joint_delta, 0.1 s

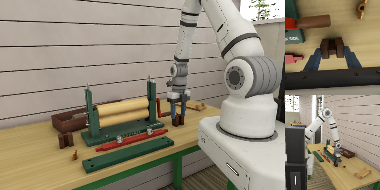R joints 80 33 129 0 18 -10, 131 -391 54, 0 0 -100, -94 -35 0, 51. Torso joints 511. Base. Camera 449 494 390, -15 -96 -24, -99 16 -2

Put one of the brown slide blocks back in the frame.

R500489501500509500490 B500500500
